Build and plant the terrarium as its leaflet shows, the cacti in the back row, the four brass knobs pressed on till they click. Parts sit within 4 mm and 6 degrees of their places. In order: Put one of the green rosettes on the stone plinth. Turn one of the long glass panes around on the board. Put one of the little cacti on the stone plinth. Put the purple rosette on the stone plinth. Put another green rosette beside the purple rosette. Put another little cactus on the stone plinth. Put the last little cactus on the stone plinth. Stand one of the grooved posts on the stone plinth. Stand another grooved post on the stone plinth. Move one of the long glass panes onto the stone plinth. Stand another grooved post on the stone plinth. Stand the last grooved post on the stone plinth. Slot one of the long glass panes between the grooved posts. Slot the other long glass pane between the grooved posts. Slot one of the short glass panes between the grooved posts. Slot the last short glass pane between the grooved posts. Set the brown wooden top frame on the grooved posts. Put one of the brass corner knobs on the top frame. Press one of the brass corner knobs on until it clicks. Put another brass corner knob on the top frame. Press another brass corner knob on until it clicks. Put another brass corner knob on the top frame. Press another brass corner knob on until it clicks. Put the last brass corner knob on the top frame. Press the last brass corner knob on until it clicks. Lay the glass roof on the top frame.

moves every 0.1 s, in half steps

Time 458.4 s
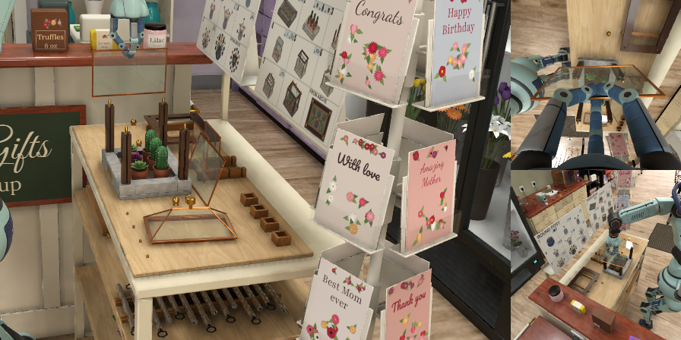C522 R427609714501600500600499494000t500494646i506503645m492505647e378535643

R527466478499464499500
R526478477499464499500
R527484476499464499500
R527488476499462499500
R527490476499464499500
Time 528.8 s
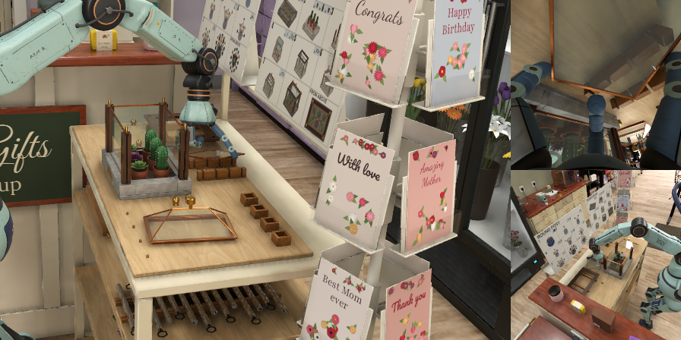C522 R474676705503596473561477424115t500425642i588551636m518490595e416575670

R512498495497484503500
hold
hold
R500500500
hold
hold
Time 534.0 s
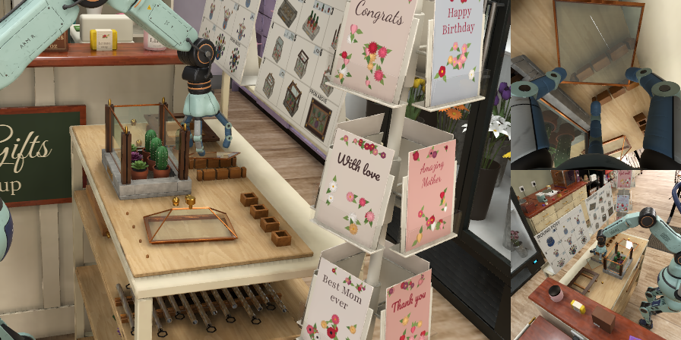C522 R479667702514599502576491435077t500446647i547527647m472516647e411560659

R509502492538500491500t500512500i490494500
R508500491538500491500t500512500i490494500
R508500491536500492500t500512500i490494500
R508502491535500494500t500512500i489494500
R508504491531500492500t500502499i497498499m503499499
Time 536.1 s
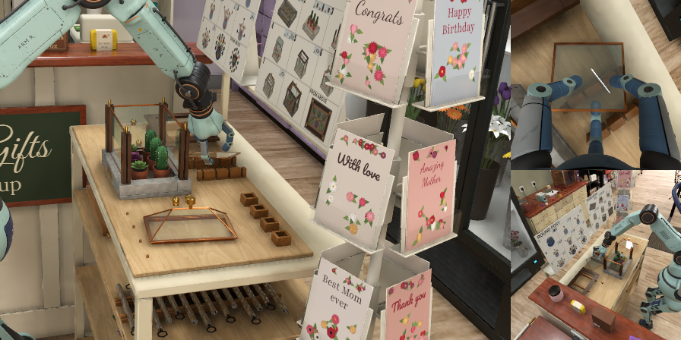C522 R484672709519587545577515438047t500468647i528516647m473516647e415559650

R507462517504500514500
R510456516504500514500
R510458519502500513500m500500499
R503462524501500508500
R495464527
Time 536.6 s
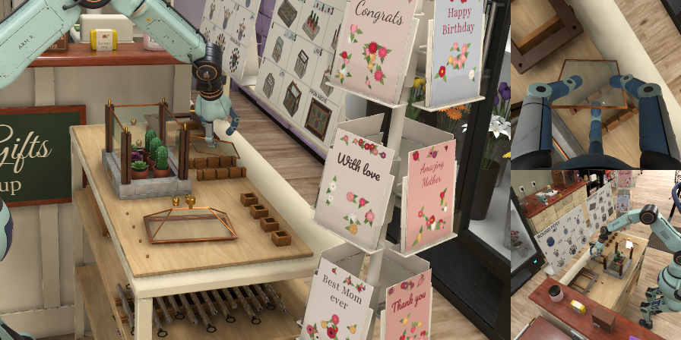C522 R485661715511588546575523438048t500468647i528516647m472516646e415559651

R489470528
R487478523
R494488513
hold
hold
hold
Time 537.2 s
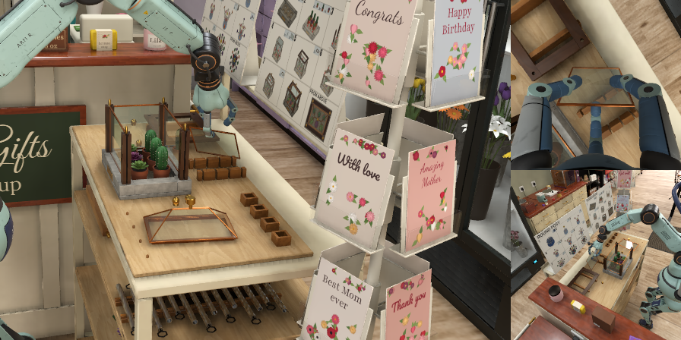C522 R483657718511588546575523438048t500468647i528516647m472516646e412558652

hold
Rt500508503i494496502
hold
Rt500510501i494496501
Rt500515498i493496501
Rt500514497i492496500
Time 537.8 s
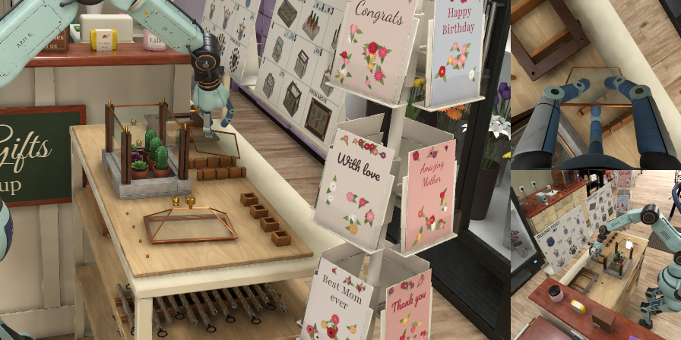C522 R483657718511588546575523438031t500484648i520511649m472516646e412558652

Ri491495499
Ri490495497
Ri493496498
hold
hold
Rm506496502
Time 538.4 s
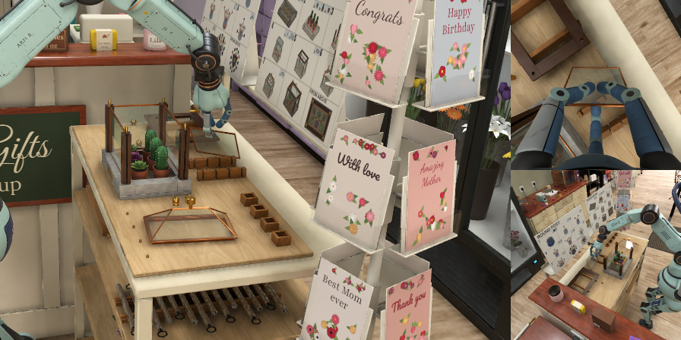C522 R483657718511588546575523438019t500490646i509505647m472516646e412558652

hold
Rm506496502
Rm507496501
Rm507497501
Rm507497501
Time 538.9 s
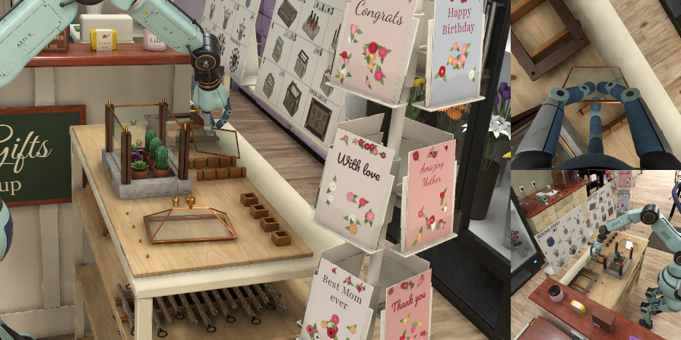C522 R483657718511588546575523438012t500490646i509505647m480511649e412558652

Rm507497500
Rm509495499
Rm511493496
Rm514491493
Rm510494494
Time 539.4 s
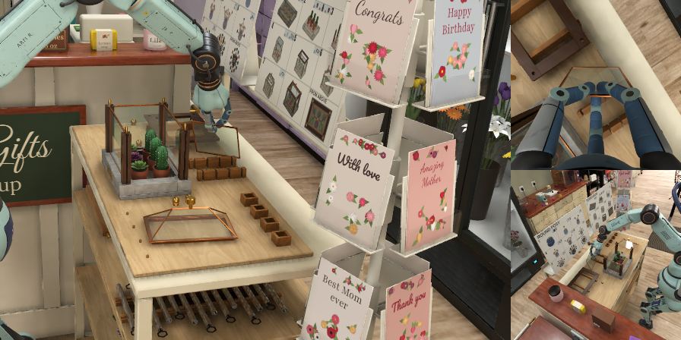C522 R483657718511588546575523438004t500490647i509505647m491506648e412558652

Rm508495495
Rt500505500m503499499
Rt500509496i489495494m513492492
Rt500516490i478488485m524486482
Rt500521484i472485476m533480470
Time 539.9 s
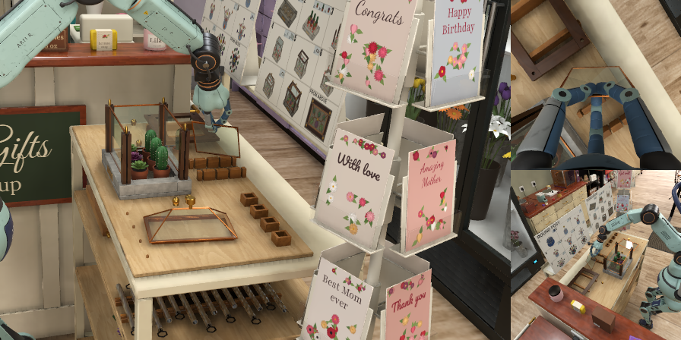C522 R483657719511588546575523438000t500493646i506503645m492506648e412558652

Ri474486479m532480472
Rt500521486i473486478m530481474
hold
hold
R496480499
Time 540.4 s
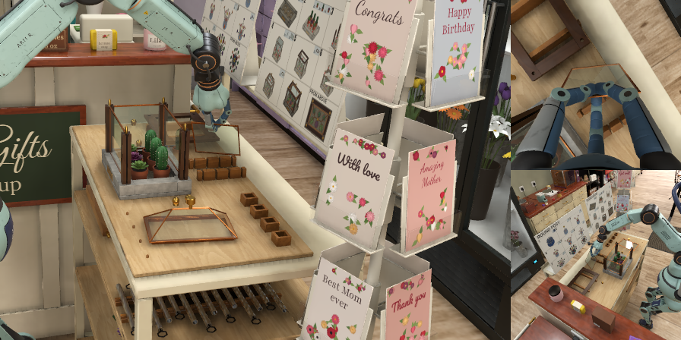C522 R483657719511588546575523438000t500493645i506501645m493505647e412558652

R490458496
R477434493
R465420488
R458410484
R456406483
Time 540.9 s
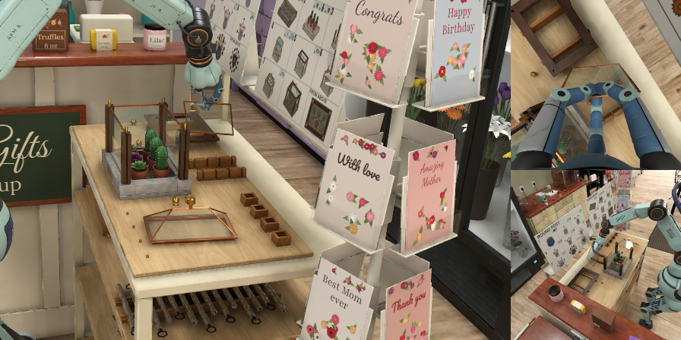C522 R476639716511588546575523438000t500493645i506501645m493505647e402547647

R456406483
R458406481
R456406477497498503500
R458410469493494502500
R463422451489488501500
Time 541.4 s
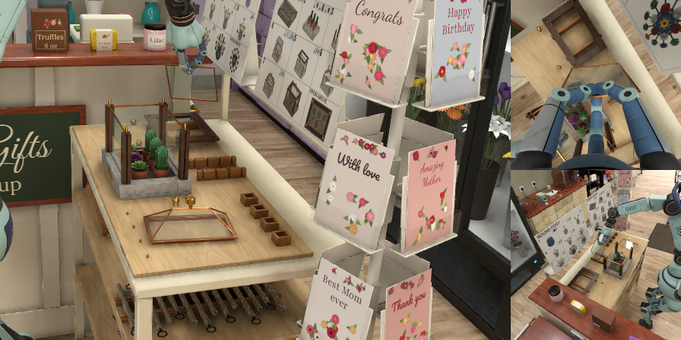C522 R464614710510589544576522438000t500493645i506501645m493505647e387537638

R469436432483482501500
R474452418477478501500
R479466412475476502500
R480480411472474502500
R482492409472474499500
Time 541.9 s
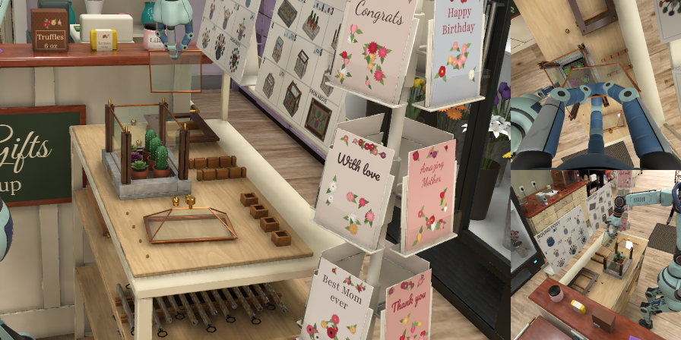C522 R457603688503596527587511451000t500493645i506501645m493505647e379533631

R482504409472474499500
R482510409473474497500
R482516415474476496500
R484520422474478496500
R488516438480482498500
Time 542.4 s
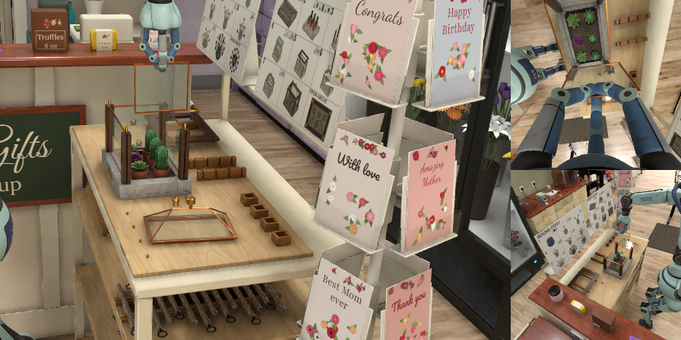C522 R452606664503600505596499471000t500493645i506501645m493505647e372531627

R492512458486488498500
R496506480
R500502494497498500500
hold
hold
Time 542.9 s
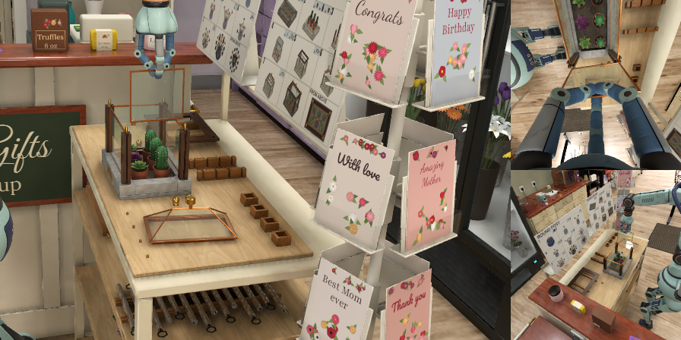C522 R451607658503600499597496476000t500493645i506501645m493505647e370530626

hold
hold
R499506499499504499500
R496514499497508500500
R496524499497508500500
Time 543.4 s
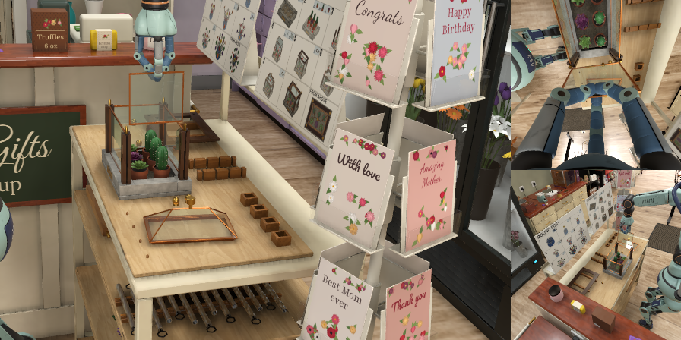C522 R451610658503600498596496473000t500493645i506501645m493505647e370530626

R499530499
R500528500
R500522500
R500518500
R500516500
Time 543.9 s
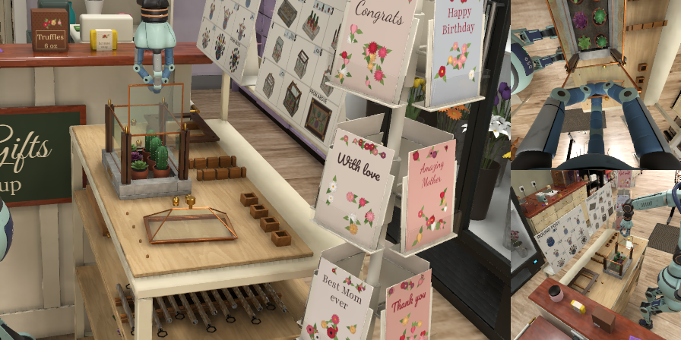C522 R451616658504600497596496472000t500493645i506501645m493505647e371531627

R500510500
hold
hold
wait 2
R500516500
R500536500
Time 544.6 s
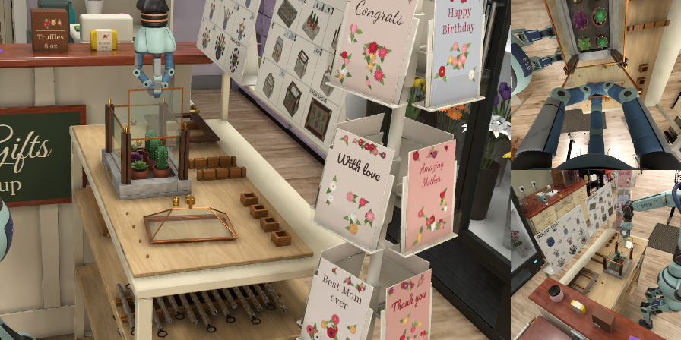C522 R451620658504600497596496472000t500493645i506501645m493505647e372531627

R500554500
R500564500
R499570499
R499570499
R499564499
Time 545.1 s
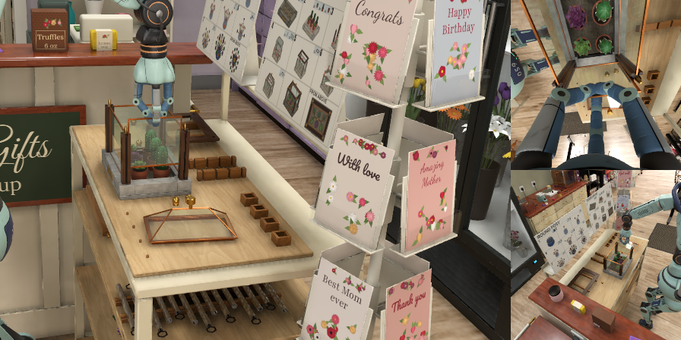C522 R451638658503600497596496472000t500493645i506501645m493505647e378533630

R500552500i473487478
R500538500
R500526500
R499514499
hold
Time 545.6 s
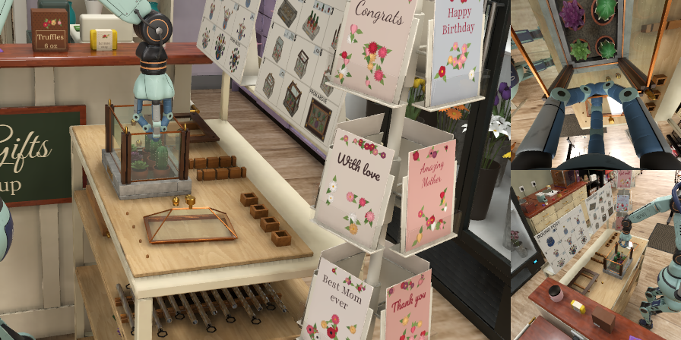C522 R451645658504600497596496472000t500493645i506501645m494506647e382534632

Rm529480474
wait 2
Rt500511494i485493491m516489489
Rt500501500i499500500m501500500
Rt500498500i502501500m498501500
Rt500496500i503502500m497501500
Rt500494500i506504500m492503499
Rt500493501i506506501m492502499
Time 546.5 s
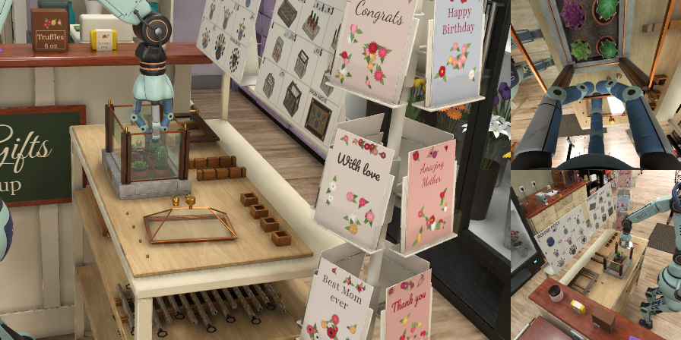C522 R450646658504600497596496472010t500487646i511504645m488509647e382534632

Ri507507502m495501500
Ri505506501
Rt500499500i503504501
Rt500499500i500501500
Ri498499500
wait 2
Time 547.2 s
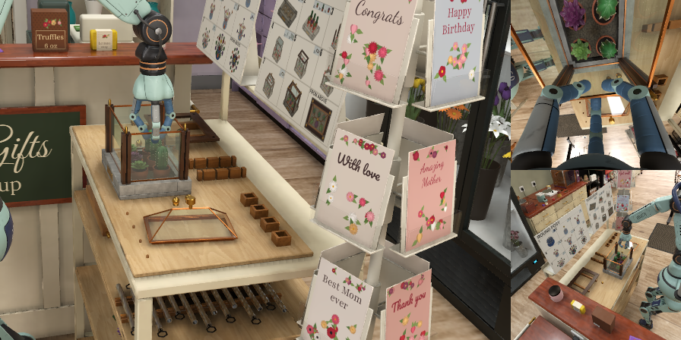C522 R450645658504600497596496472020t500483647i516509647m484509647e382534632

R500480500t500488500i511506500m490506500
R500460503t500479500i521512499m483510500
R498448520500496500500i518510500
R497448543500492500500t500491500i509505500
R496460571501488501500i501501500
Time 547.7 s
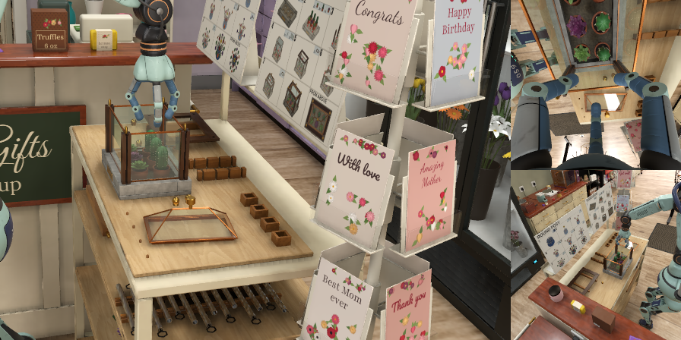C522 R450634664504600498597495476059t500462647i534519647m468519647e379533631

R493472595501484501500
R491480604500482503500
R491482604500480503500
R492484605501480501500
R492488605501482501500
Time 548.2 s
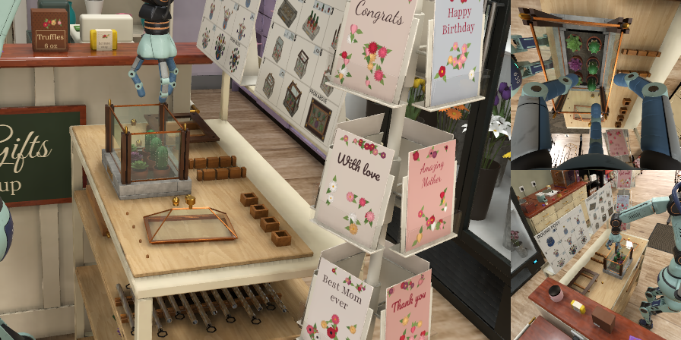C522 R448629692503600498600497493060t500462647i533519647m467519647e384536639

R492496605503482503500
R493502608503480503500
R492510605501480501500
R494516604501480501500
R492524603501482501500
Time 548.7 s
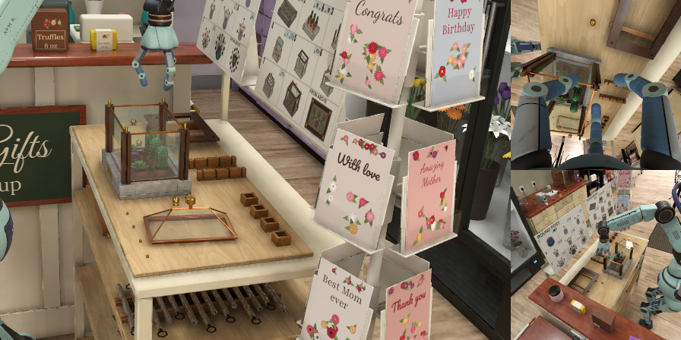C522 R446631721501600498599499511060t500462647i533519647m467519647e391544655

R493528601503482500500
R493534601503482500500
R492538600501482501500
R493544595501482501500
R493554593501482501500
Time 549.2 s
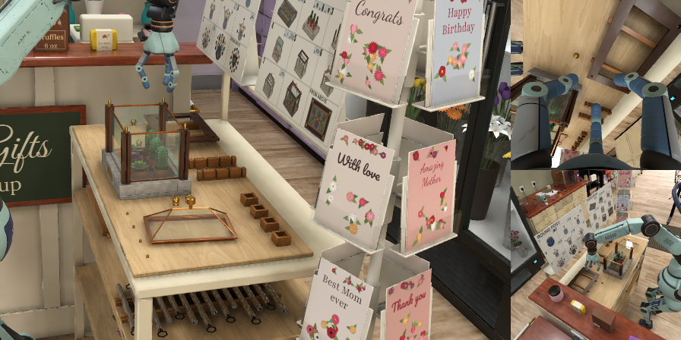C522 R444641748500600499596500528060t500462647i533519647m467519647e397560675

R495568578503486500500
R495582563503490500500
R498590538503494500500
R498590520503496500500
R500570506
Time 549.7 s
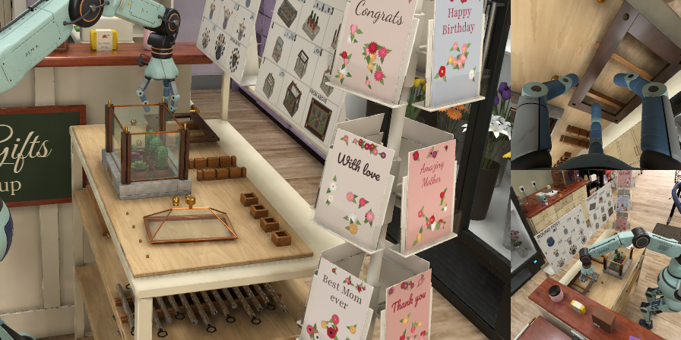C522 R442663760500600499594500535060t500462647i533519647m467519647e400577687

R501548501
R500524500500500500500
hold
hold
hold
hold
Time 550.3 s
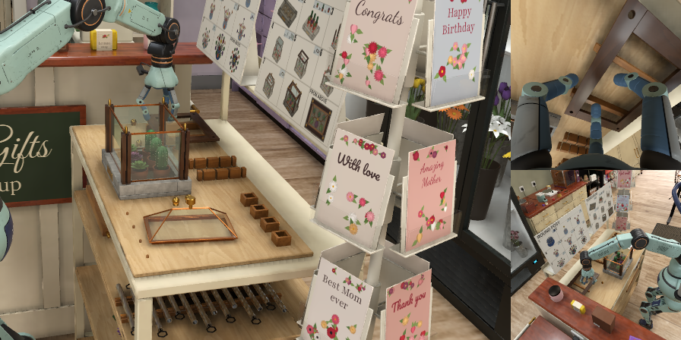C522 R443667760500600500594500535060t500462647i533519647m467519647e400580688

R500518500
R500534500
R500540500
R500534500
R500520500
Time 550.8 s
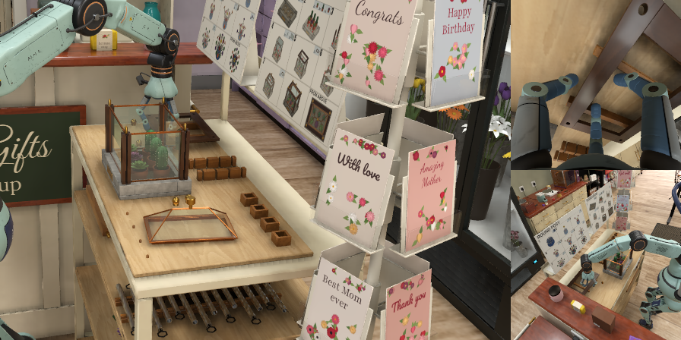C522 R442675760500600500594500535060t500462647i533519647m467519647e401583690

hold
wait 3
Rt500513500i492495501m509494500
hold
Rt500514500i491495500m509494500
Rt500511499i492495499m507496499
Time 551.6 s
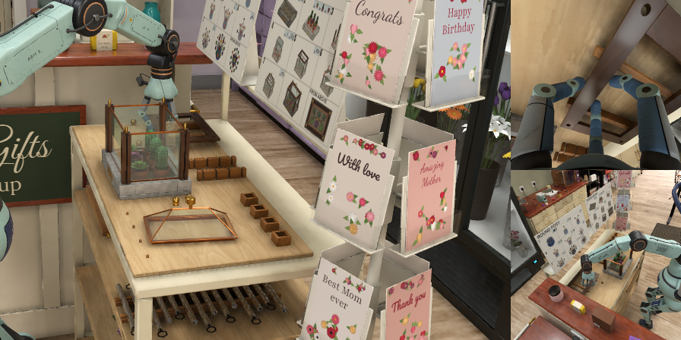C522 R442675760500600500594500535041t500474647i526515647m475515647e401583690

Rt500515498i492495499m510494498
Rt500517496i490492498m510492498
Rt500519493i491490497m509489497
Rt500520490i490486495m509485495
Rt500518491i491483494m508482494
Rt500517491i492482494
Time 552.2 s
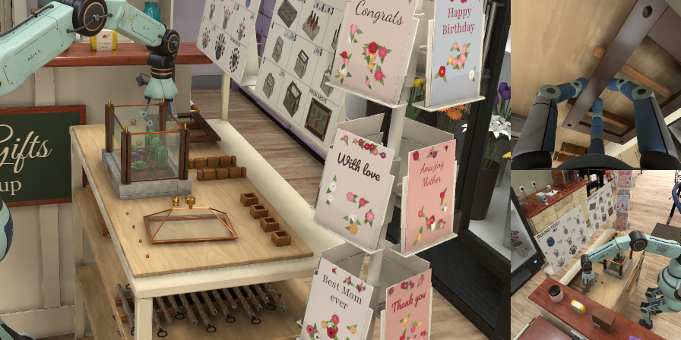C522 R443675760500600500594500535033t500476648i520515648m480515648e401583690

hold
hold
R500482500
R500458500
R500430500
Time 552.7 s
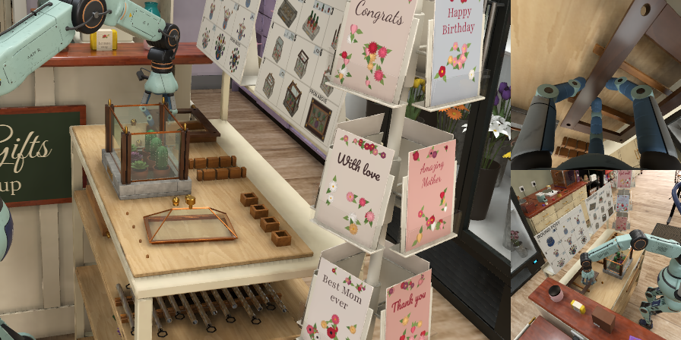C522 R443670760500600500594500535033t500475648i521513648m480513648e401582689

R500410500500498500500
R500398497
R498398490
R494404473
R491410452
